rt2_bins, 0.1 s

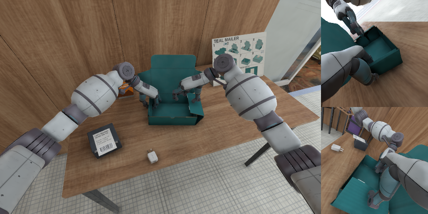R 734 -95 912, 0 21 -98, -5 98 21, 50, tips 22 6 140, 23 97 144, 9 54 93. L 756 86 834, 2 0 -100, -5 100 0, 11, tips 22 -45 152, 30 -76 154, 6 -77 154. Base. Head 2 48. Camera 190 3 1450, 67 3 -74, 4 -100 0

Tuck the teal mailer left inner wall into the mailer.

0 128 128 128 128 128 128 146 128 128 128 128 128 128 128 128 128 128 128 128 128 128 128 255 128 128 128 128 127 129 128 128 128 128 128 128 128 128
